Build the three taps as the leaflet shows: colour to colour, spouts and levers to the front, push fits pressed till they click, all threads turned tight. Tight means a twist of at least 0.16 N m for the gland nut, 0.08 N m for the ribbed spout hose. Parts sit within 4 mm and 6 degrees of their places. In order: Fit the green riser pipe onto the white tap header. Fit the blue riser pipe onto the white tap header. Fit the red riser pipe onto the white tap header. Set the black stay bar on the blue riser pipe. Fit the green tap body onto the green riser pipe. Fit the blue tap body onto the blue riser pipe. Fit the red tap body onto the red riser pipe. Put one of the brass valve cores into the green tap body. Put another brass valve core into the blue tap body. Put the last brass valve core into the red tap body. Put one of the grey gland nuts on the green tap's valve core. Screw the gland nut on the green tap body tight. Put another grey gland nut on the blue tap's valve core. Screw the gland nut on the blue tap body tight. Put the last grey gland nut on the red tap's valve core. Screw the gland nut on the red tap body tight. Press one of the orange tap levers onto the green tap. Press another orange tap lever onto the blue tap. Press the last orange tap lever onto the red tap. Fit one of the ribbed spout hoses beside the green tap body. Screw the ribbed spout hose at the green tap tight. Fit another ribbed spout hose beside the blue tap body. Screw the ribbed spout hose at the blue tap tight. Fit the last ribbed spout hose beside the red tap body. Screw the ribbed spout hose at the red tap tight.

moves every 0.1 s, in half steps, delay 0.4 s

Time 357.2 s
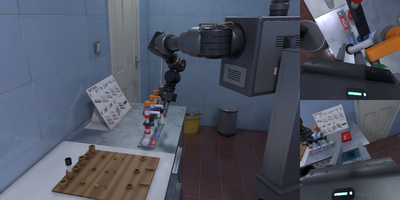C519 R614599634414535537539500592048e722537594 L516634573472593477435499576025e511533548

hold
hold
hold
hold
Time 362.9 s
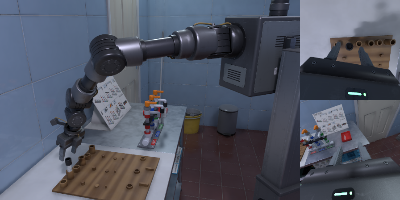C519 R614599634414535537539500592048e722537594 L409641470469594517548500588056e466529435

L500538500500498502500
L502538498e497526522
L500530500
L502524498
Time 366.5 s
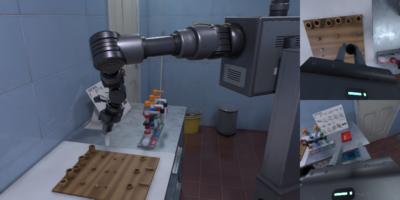C519 R614599634414535537539500592048e722537594 L450627499469593520555500584025e467525432

L611512575498512500500e495534644
L609514573498514500500e509536649
L604518570500518500500e520534644
L600524567500524500500
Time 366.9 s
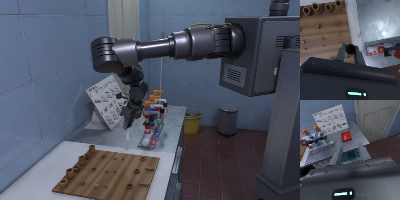C519 R614599633414535537539500592048e722537594 L472628515471593522559500581025e462531451

L593528561500528500500
L586528556500530498500
L572526544500528498500
L556520533500524500500
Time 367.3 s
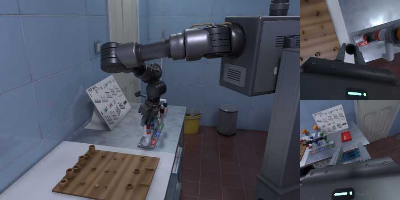C519 R614599634414535537539500592048e722537594 L493632529473593524568500574025e463538480

L540516523500520500500
L526510514500514500500
L513504507
hold
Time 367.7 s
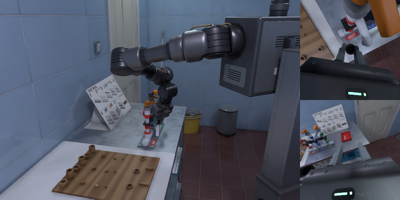C519 R614599634414535537539500592048e722537594 L509637539479593529580500559025e470545498

hold
hold
hold
hold
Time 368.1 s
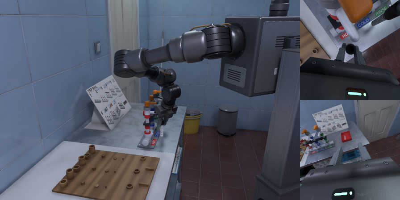C519 R614599634414535537539500592048e722537594 L514639542481593530585500553025e472548502

hold
L498500502500502500500
L495500505500506500500
L494500509500510500500
L494498509502512500500
L494498509502514500500
L494498509500512498500
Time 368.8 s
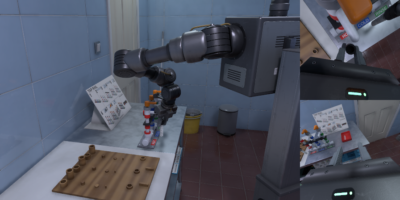C519 R614599634414535537539500592048e722537594 L513639542481593530585500552025e472548502

L494500509500512498500
L494500509500512500500
L494498509500512500500
L494498511500512500500
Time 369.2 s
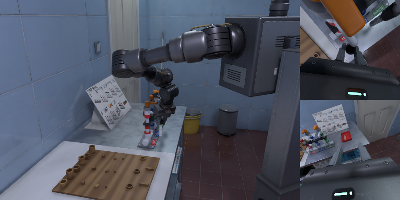C519 R614599634414535537539500592048e722537594 L512639544483593532589500545025e471548498

L494498511500512500500
L494498509502514500500
L494496507
L497494503500506500500
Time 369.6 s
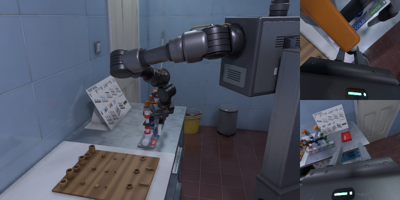C519 R614599634414535537539500592048e722537594 L511638546487593533593500538025e469547495

L500492502e499488506
L500492500
L500492500
L500490498
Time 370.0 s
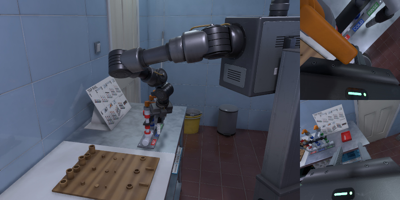C519 R614599634414535537539500592048e722537594 L510638547489593535595500531025e468546492

L500490500
L500490498
L500492500
L500500500
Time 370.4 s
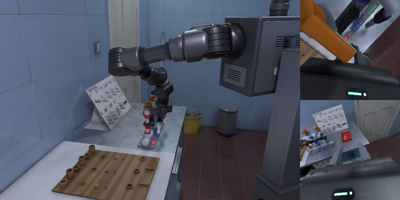C519 R614599634414535537539500592048e722537594 L510636548489593535595500530025e468544493

hold
hold
hold
hold
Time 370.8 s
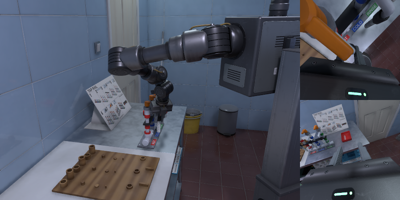C519 R614599634414535537539500592048e722537594 L510636547489593534595500530025e468544493

hold
L498498498500474500500
L498498498500448500500
L498498500500426500500
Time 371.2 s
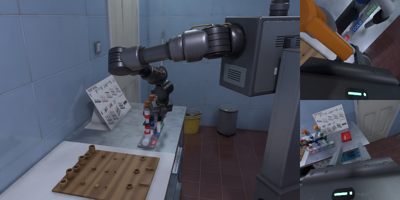C519 R614599634414534537539500592048e722537594 L510636547489593534595500530025e468544493

L498498500500416500500e551494605
L500498498500408500500e563468624
L500498498500400500500e575442633
L498498498500392500500e582428624
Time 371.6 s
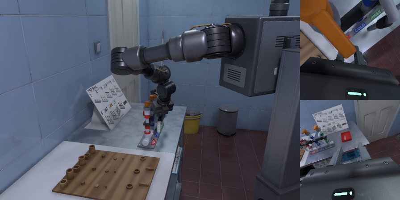C519 R614599634414535537539500592048e722537594 L510636547482593531587500550025e470544498

L498498498500384500500e575436598
L498498498500380500500e558462564
L498500498500378500500e539478539
L498500498500384500500
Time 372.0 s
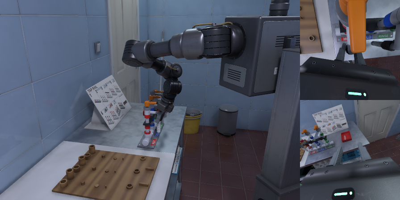C519 R614599634414535537539500592048e722537594 L510636547468593515542500591025e481540520

L498500498500402500500
L498502498500428500500
L498502498500460500500
L498502498500484500500
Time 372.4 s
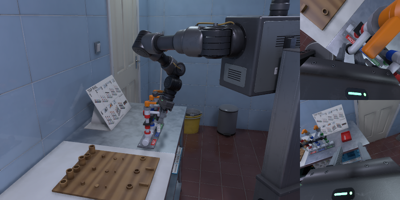C519 R614599634414534537539500592048e722537594 L510635547467593487463500593025e493531535

hold
hold
L498502500500502500510
L498502500500500500509
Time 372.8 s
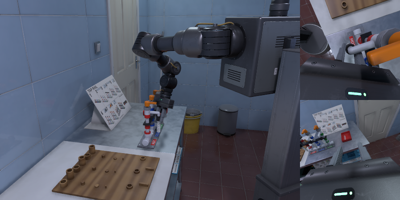C519 R614599634414534537539500592048e722537594 L510635547475593474428500569025e493532535

hold
L498502498500500500500
L500500500500508500500
L500500500500528500500
L500498500500556500500e510486510
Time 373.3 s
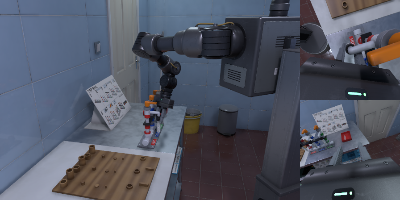C519 R614599634414534537539500592048e722537594 L510635547475593474427500569025e493532535

L500498500500586500500
L502498502500608500500
L500500502500618500500
L500500500500620500500
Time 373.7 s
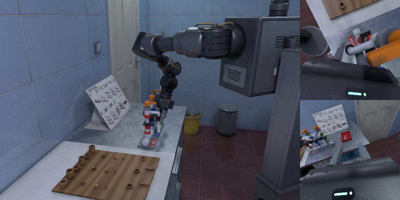C519 R614599634414535537539500592048e722537594 L509636547472593477435500576034e493532535

L500500500500620500500e446514445
L500500500500614500500e423530414
L498500500500606500500
L498500500500598500500
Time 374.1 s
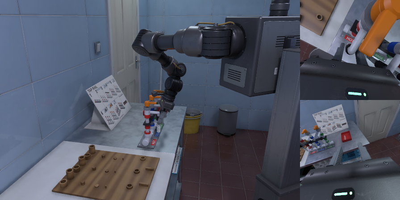C519 R614599634414534537539500592048e722537594 L509636547464593501502500600034e493530535

L500498500502588498500
L502498500500580498500e438518382
L502498502502562498500
L500500502502536500500
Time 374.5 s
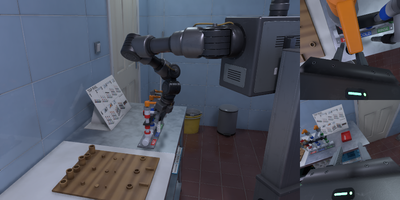C519 R614599634414535537539500592048e722537594 L510636547474593525570501572034e481533521

hold
hold
hold
L502500500498500498466
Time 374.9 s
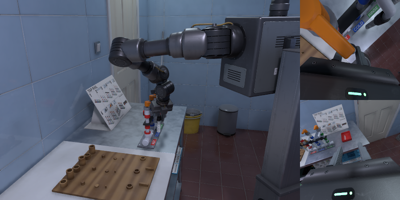C519 R614599633414535537539500592048e722537594 L510635547489593534595500531034e469536501

hold
L498498500500500500500
hold
L498500500500498500500
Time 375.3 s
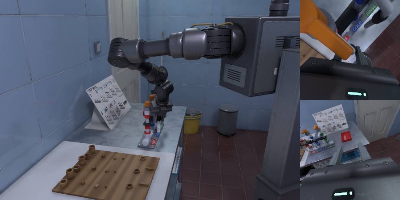C519 R614599634414535537539500592048e722537594 L510635548489593535596500528034e468536499

L498500498500480500500
L498500498500454500500
L498500498500432500500
L498500498500418500500
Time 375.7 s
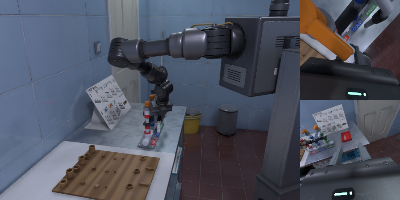C519 R614599634414535537539500592048e722537594 L510635548490593535596500528026e468536499

L498500498500412500500
L500500498500400500500e570496601
L500500498500390500500e576478601
L498500498500382500500e571466587
